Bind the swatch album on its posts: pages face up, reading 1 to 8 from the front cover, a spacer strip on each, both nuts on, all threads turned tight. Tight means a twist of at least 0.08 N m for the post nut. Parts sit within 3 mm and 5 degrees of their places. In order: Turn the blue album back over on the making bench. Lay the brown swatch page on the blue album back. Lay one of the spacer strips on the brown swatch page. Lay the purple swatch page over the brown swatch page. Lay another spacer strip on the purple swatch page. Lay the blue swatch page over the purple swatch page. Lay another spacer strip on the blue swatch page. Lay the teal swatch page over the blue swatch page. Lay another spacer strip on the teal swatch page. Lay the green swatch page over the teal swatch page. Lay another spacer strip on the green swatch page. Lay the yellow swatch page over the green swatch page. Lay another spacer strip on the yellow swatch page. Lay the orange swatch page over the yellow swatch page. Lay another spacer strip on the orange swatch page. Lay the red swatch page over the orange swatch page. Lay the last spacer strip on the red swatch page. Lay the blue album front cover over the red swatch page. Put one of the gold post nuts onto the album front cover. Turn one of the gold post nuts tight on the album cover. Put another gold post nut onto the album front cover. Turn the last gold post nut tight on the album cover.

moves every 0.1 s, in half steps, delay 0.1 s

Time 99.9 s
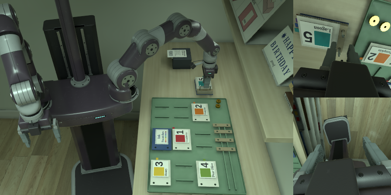C543 R405706414499600500402499481094e380617469 L573763552500600500499500400028e529660526

L490488414500472500500
L485496389500462500500
L481496375500458500500
L481496373498456501500
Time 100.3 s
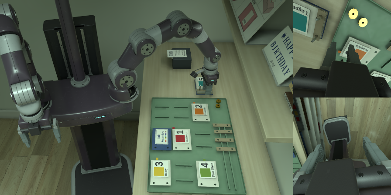C543 R405706414499600500402499481094e380617469 L571761528500600501526501404028e528651512

Re500502500 L481498370498456501500e504478431
L482500372498458501500
L482500372498456501500
L482498372498456501500
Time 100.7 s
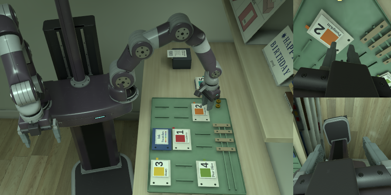C543 R405706414499600500402499481094e380617469 L567761500500600501556501417028e527646496

L481498370498456501500
L483498369499456498500
L483502374499456498500
L482506372497456499500
